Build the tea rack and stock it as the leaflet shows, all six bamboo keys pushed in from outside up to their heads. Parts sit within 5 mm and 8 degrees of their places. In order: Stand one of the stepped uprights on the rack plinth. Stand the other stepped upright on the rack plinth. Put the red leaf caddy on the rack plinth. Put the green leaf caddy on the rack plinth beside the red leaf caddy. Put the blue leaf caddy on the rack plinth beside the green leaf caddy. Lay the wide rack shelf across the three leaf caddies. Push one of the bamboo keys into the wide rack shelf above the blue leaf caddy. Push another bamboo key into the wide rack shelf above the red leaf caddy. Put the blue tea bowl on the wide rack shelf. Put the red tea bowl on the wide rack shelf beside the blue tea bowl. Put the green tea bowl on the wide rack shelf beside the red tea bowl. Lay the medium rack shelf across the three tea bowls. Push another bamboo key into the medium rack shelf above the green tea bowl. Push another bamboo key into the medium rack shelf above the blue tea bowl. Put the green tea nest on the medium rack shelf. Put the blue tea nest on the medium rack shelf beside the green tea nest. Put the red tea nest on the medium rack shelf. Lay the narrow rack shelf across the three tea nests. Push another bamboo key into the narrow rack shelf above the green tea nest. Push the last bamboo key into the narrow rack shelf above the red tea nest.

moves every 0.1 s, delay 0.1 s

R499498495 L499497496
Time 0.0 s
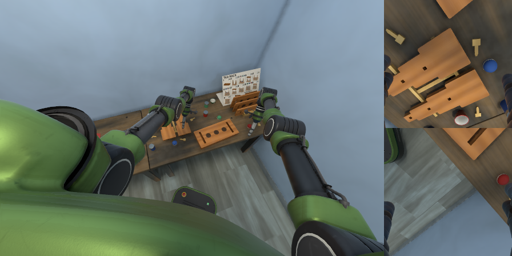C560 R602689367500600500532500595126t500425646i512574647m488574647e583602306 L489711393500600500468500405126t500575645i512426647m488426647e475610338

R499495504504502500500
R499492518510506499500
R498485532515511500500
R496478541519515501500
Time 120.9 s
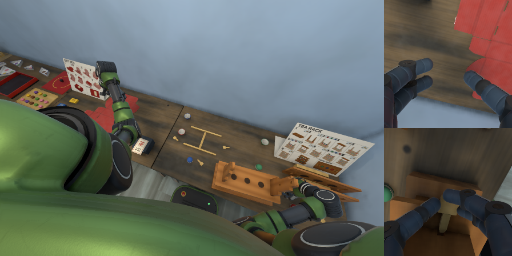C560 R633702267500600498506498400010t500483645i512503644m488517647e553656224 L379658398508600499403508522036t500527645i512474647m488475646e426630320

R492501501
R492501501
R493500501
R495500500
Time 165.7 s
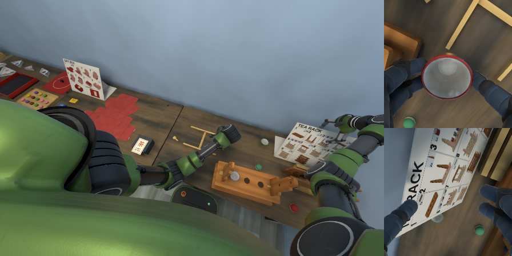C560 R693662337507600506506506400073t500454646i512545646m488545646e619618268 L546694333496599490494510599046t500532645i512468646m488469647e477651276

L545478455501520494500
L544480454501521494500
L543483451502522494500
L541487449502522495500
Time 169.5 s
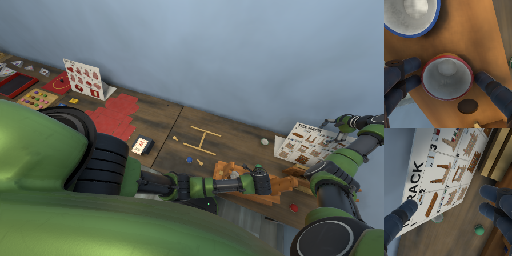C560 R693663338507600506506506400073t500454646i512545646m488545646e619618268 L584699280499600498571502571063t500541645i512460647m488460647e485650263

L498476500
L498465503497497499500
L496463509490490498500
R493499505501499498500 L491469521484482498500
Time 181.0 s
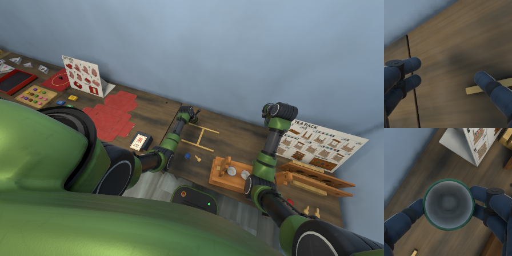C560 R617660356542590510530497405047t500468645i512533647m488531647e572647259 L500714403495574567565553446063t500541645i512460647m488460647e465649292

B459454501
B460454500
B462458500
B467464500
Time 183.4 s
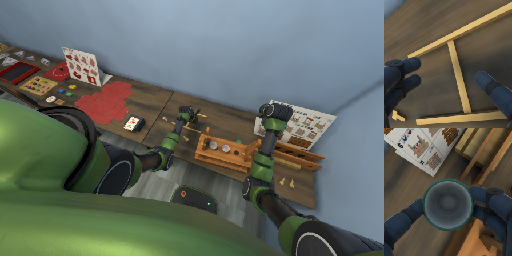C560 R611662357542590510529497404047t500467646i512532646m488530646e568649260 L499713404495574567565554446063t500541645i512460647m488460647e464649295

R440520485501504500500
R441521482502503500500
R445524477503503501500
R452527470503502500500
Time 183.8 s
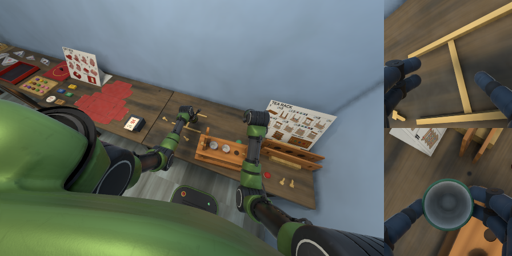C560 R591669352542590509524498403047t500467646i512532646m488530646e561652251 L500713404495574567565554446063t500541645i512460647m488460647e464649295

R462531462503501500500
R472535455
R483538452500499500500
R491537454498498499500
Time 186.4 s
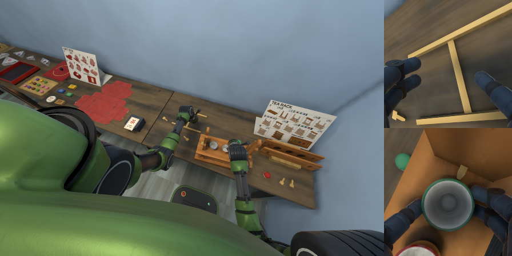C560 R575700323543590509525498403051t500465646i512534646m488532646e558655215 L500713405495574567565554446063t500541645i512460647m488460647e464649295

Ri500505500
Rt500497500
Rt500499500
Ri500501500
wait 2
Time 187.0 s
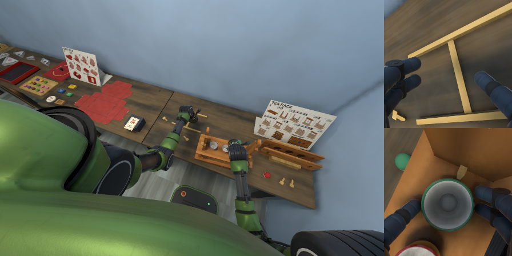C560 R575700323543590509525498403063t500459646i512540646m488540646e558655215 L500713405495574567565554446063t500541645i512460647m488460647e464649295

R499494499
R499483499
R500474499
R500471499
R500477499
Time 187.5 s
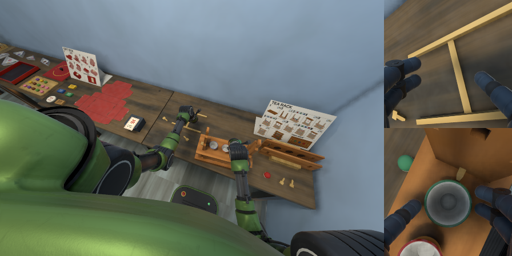C560 R575695323543590509525498403063t500459646i512540646m488540646e558655215 L500713405495574567565554446063t500541645i512460647m488460647e464649295

R500486499
hold
hold
hold
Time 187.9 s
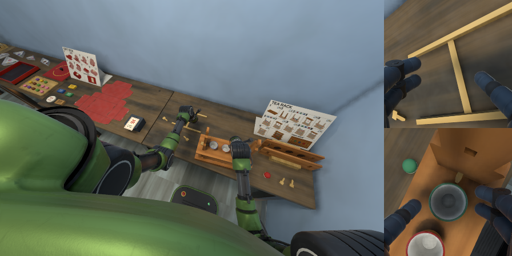C560 R575689323543590509525498403063t500459646i512540646m488540646e558655216 L500713405495574567565554446063t500541645i512460647m488460647e464649295

R499495514501501502500t500504500i500496500m500496500
R500490530501503505500t500512500i500488500m500488500
R504486546502506509500t500512500m500488500
R511485554502508513500t500512500i500488500m500488500
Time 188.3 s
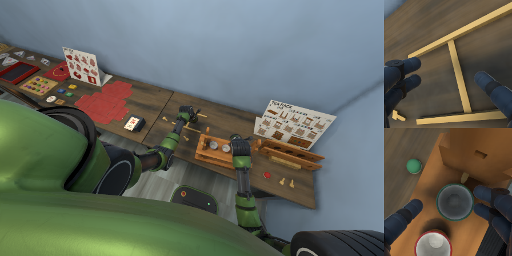C560 R575688328541591509524500403056t500463646i512536646m488536646e558656221 L500713405495574567565554446063t500541645i512460647m488460647e464649296

R522485554501511515500t500508500
R535486548500513517500t500504499i500497500m500497500
R548489533499514516500t500503500i500498500m500497500
R558492519498514515500i500499500m500499500
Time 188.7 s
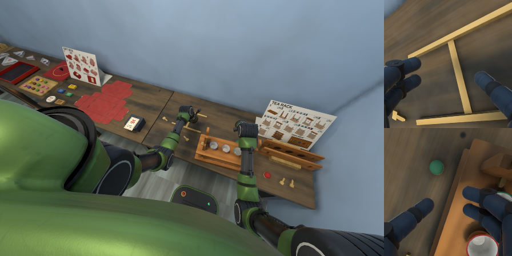C560 R581683346526596506511503401033t500475646i512525646m488525646e560654242 L500713404495574567565554446063t500541645i512460647m488460647e465649295

R563496506497513514500t500504499i500497499m500497499
R565499498497512512500t500502500i500497500m500497500
R565503493497511510500t500502499i500499500m500499500
R564506490497510507500t500505499i500497500m500497500
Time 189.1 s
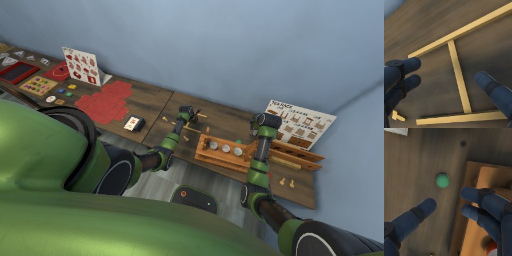C560 R601682351508600499494500400027t500478645i512523646m488522646e568650255 L499713404495574567565554446063t500541645i512460647m488460647e464649295

R563508488497508506500t500501500i500501500m500500501
R562510487498507504500t500503500i500498500m500498500
R562512486498507503500t500498501m500499500
R561513485499507502500m500499500
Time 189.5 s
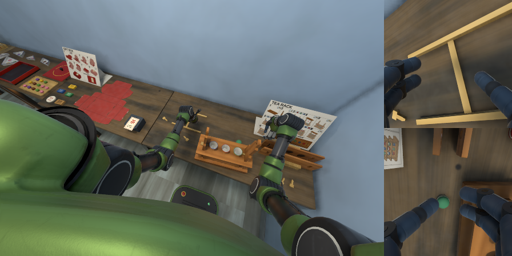C560 R624685347499600495484495401024t500481645i512522646m488521647e578647260 L499713404495574567565554446063t500541645i512460647m488460647e464649295

R560513484500507501500
R560513483500506500500
R560513483501506499500t500499500
R560512482502506499500
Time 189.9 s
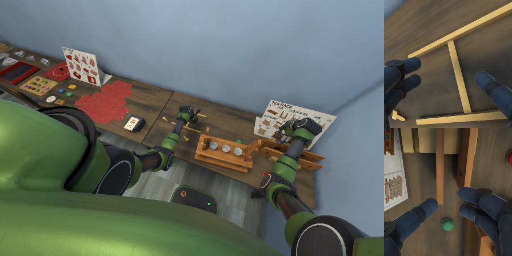C560 R645690342496600494476493403024t500479645i512520646m488520647e588643262 L499713404495574567565554446063t500541645i512460647m488460647e464649295

R558512481503506498500
R556511481504506497500
R549510483503506497500
R539507486503505497500
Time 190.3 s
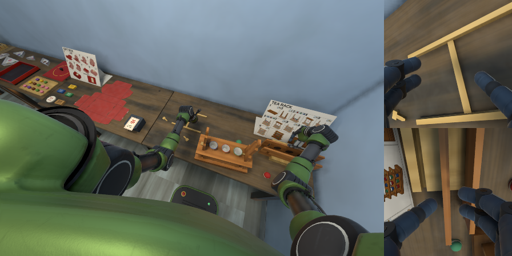C560 R666695337497600497469496405025t500478645i512520646m488520647e598637263 L499713404495574567565554446063t500541645i512460647m488460647e464649295

R523503491
R509501495
R502499498
hold
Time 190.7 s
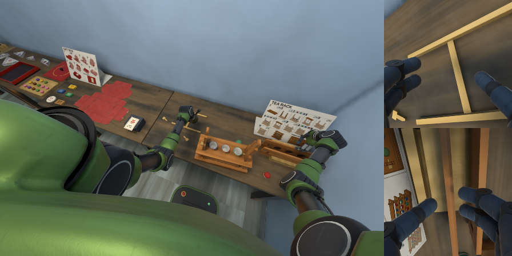C560 R677697333499600500465500406025t500478645i512520646m488520647e604634262 L499713404495574567565554446063t500541645i512460647m488460647e464649295

hold
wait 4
R498498500
hold
R498499499
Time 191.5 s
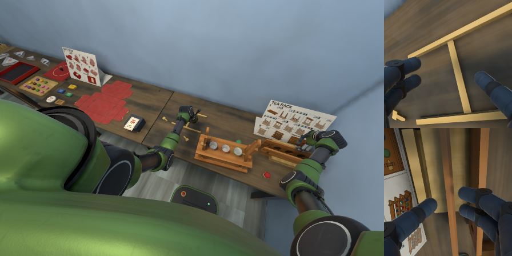C560 R677697333500600500465500406025t500478645i512520646m488520647e604634262 L499713404495574567565554446063t500541645i512460647m488460647e464649295

R498499499
hold
R499502499
R499508498
R499516498
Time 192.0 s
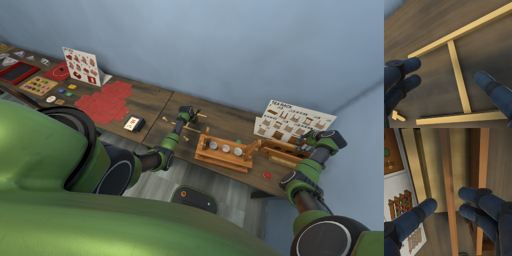C560 R677697333500600500465500406025t500478645i512520646m488520647e604635262 L499713404495574567565554446063t500541645i512460647m488460647e464649295

R499523499
R499529499
R499532499
R499532499
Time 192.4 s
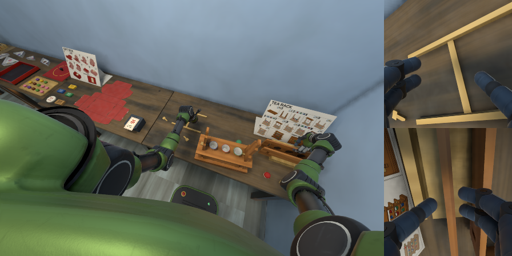C560 R677705333499600500465500406025t500478645i512520646m488520647e605634263 L499713404495574567565554446063t500541645i512460647m488460647e464649295

R499529499
R499522499
R499512499
hold
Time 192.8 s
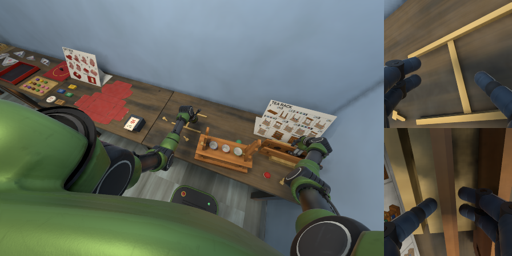C560 R677716333499600500465499406025t500478645i512520646m488520647e608630265 L499713404495574567565554446063t500541645i512460647m488460647e464649295

hold
hold
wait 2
Rt500505500i500496501m500495500
hold
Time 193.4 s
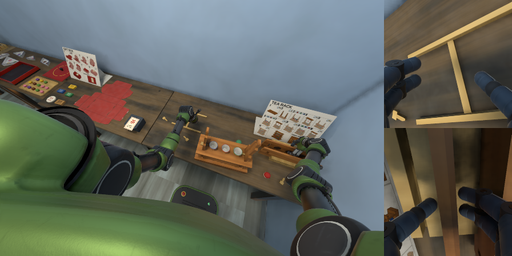C560 R677717333500600500465500406025t500478645i512520646m488520647e608629266 L499713404495574567565554446063t500541645i512460647m488460647e464649295

Rt500505500i500496500m500495500
Rt500505500i500494500m500495500
Rt500505500i500494500m500495500
Rt500505500i500495500m500495500
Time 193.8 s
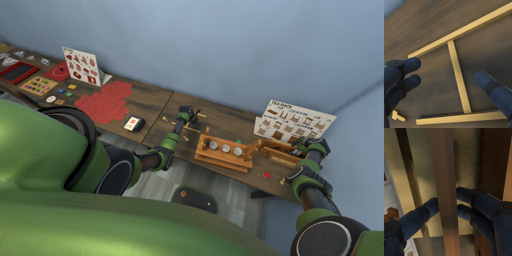C560 R677717333500600500465500406012t500485645i512515647m488514647e608629266 L499713404495574567565554446063t500541645i512460647m488460647e464649295

Rt500505500i500494500m500495500
Rt500501500i500499500m500495500
Rt500501499i500498499m500499499
Rt500511495i500491496m500492496
Rt500521489i500483492m500485492
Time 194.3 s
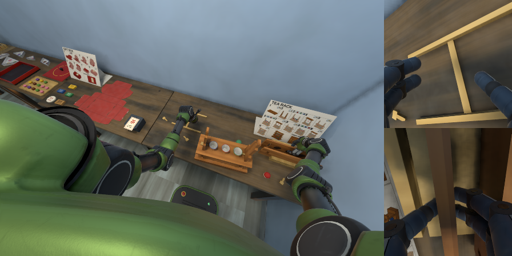C560 R677717333500600500465500406006t500487646i512512647m488510647e608629266 L499713404495574567565554446063t500541645i512460647m488460647e464649295

Rt500526485i500479490m500479490
R499492500i500480490
R499482499m500480490
R498472499
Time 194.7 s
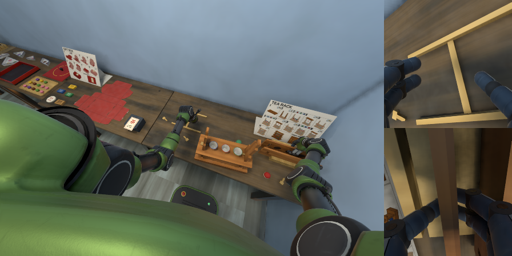C560 R677717333499600500465499406002t500491644i512510646m488509646e608630266 L499713404495574567565554446063t500541645i512460647m488460647e464649295

R498467499
R498465499
R498467499500501500500
R499473499
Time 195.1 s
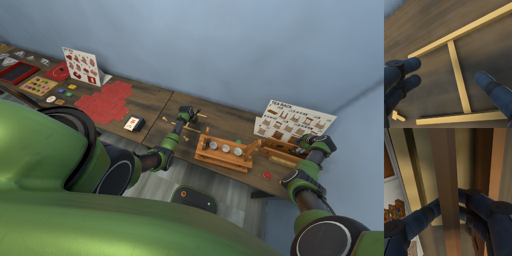C560 R677708333500600500465500406002t500491644i512510646m488510646e605633263 L499713404495574567565554446063t500541645i512460647m488460647e464649295

hold
R499492500
hold
hold
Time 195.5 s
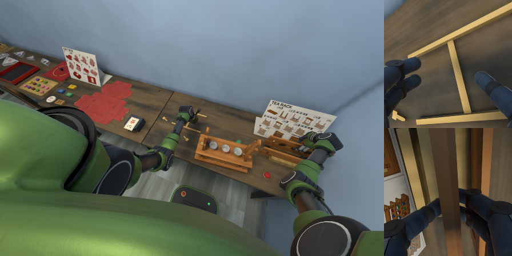C560 R677702333500600500464500407002t500491644i512510646m488510646e604634262 L499713404495574567565554446063t500541645i512460647m488460647e464649295

R498497499
R492491502500498498500
R482480507499494496500
R471468513499490492500
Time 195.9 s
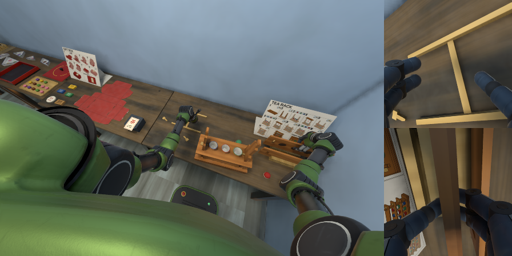C560 R677701333500600500464500407002t500491644i512510646m488510646e603635262 L499713404495574567565554446063t500541645i512460647m488460647e464649295

R462459517498486488500t500523487i500480490m500479489
R455454517498484484500
R452452516498482481500
R454454512497481479500
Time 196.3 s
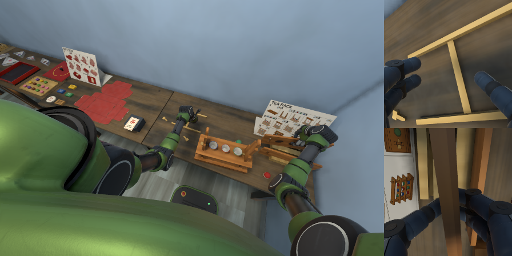C560 R665689338513599499479502402002t500491644i512510646m488509646e593641260 L499713404495574567565554446063t500541645i512460647m488460647e464649295

R457459509495480478500
R461465505494479478500
R465470503493479478500
R468473500492480478500
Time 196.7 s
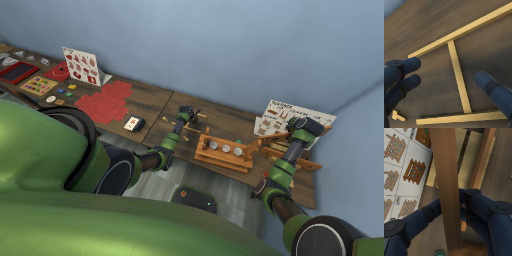C560 R651675342539592501503500400002t500491644i512510646m488509646e581647257 L499713404495574567565554446063t500541645i512460647m488460647e464649295

R468474499491480478500
R468475498491480478500
R467476497490480478500
R467477496490480479500
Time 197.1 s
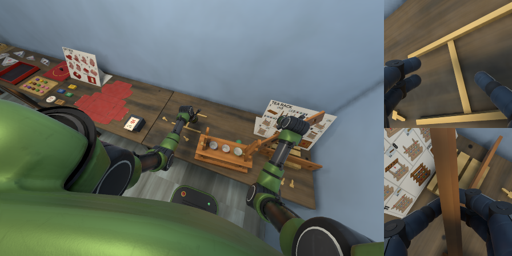C560 R641666342562578505526486405002t500491644i512510646m488509646e572651252 L499713404495574567565554446063t500541645i512460647m488460647e464649295

R466478495489480479500
R466479494489480479500
R466479493489480478500
R466480493489480478500
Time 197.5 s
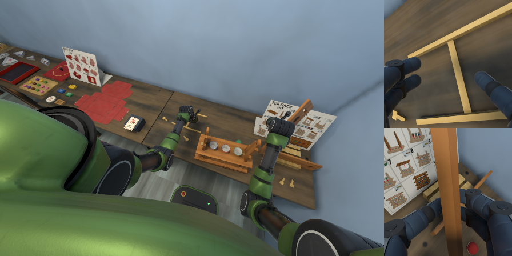C560 R630658341578561514542465416002t500491644i512510646m488509646e565653245 L499713404495574567565554446063t500541645i512460647m488460647e464649295

R465481492489480479500
R465482492489480479500
R465483491489480479500
R465484491489480478500
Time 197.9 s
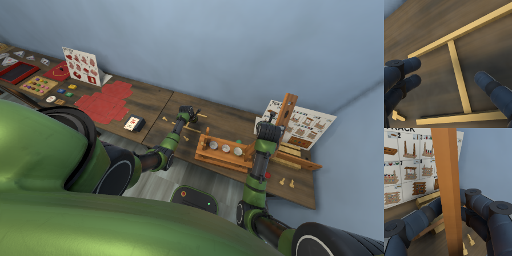C560 R618651339586542528549443434002t500491644i512510646m488509646e560655236 L499713404495574567565554446063t500541645i512460647m488460647e464649295

R465485491489480479500
R464486490489480479500
R463487490489480479500
R462489489490480479500
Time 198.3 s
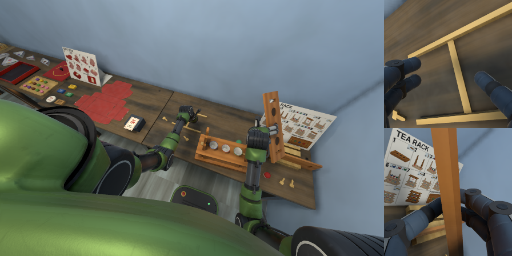C560 R606645337586524545545423455002t500491644i512510646m488509646e558656226 L499713404495574567565554446063t500541645i512460647m488460647e464649295

R460490488490479479500
R457492487491478480500
R453494487492477480500
R450496486493476481500
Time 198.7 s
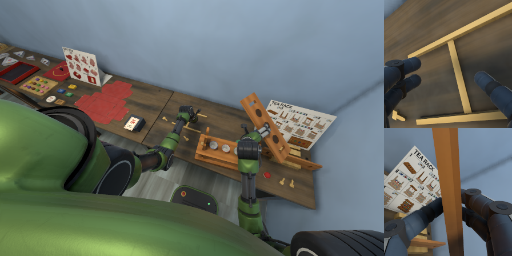C560 R591642333576510564532409476002t500491644i512509646m488509646e558655214 L499713404495574567565554446063t500541645i512460647m488460647e464649295

R447498486494475482500
R444501484496474483500
R442503483497473484500
R446506484499475485500t500522488m500479489
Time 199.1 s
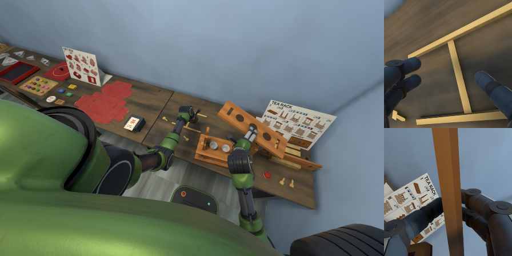C560 R573641329555501584516402491002t500491644i512509646m488509646e563653202 L500713405495574567565554446063t500541645i512460647m488460647e464649295

R457508486501480486500
R472513490502486489500
R486519495
R495518498501497497500
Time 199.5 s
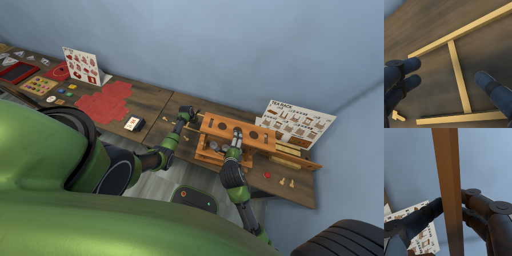C560 R556644325531494595501400493002t500490644i512509646m488509646e571649193 L500713405495574567565554446063t500541645i512460647m488460647e464649296

R499512499
hold
hold
hold
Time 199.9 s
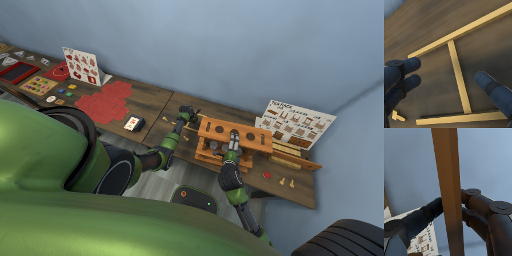C560 R555649324528492596498400493002t500490644i512509646m488509646e572648191 L500713405495574567565554446063t500541645i512460647m488460647e464649295

hold
hold
hold
R500498498
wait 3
R499503499500501500500
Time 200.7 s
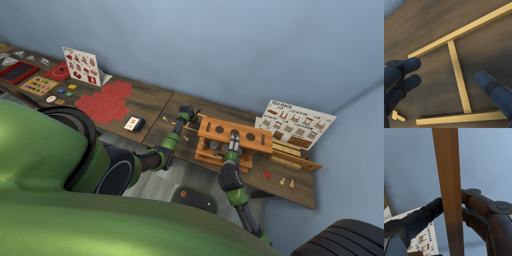C560 R555649324528492596498400493002t500490644i512509646m488509646e572648191 L500713405495574567565554446063t500541645i512460647m488460647e464649295

R499508500
R499511500
R499511499
R500512498
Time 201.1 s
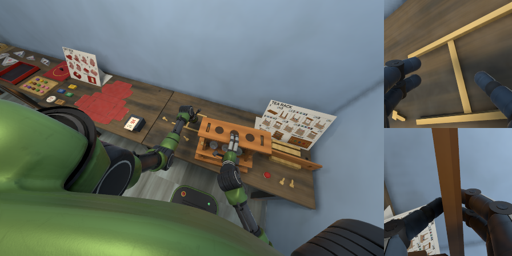C560 R555651324529493595498400493002t500490644i512509646m488509646e573648191 L500713405495574567565554446063t500541645i512460647m488460647e464649295

R500513498
R500518499
R499522499m500478488
R499517499
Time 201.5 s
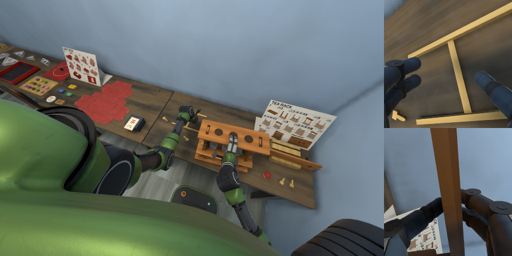C560 R555657324529493595498400493002t500490644i512509646m488509646e573648191 L500713405495574567565554446063t500541645i512460647m488460647e464649295

hold
R500501499
hold
hold
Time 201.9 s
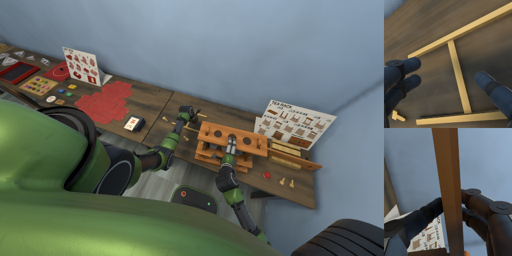C560 R555661324529493595498400493002t500490644i512509646m488509646e573648190 L499713405495574567565554446063t500541645i512460647m488460647e464649295

R499502499500500501500
R499505500
R499507500
R499508499
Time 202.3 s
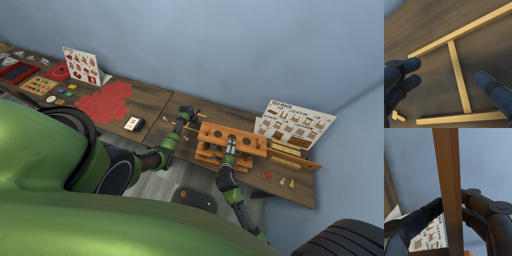C560 R555663325529493595499400493002t500490644i512509646m488509646e573648191 L500713405495574567565554446063t500541645i512460647m488460647e464649295

R499509499
R499511498
R499516499
R499522499
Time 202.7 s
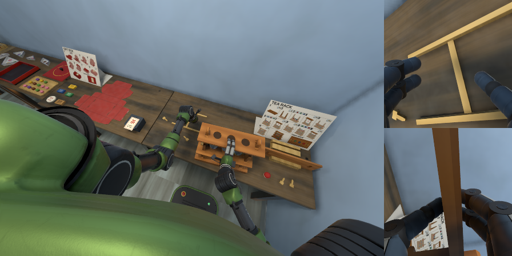C560 R555667324529493595499400493002t500490644i512509646m488509646e573648191 L500713405495574567565554446063t500541645i512460647m488460647e464649295

R500528499
R500531499
R500531499
R499529499
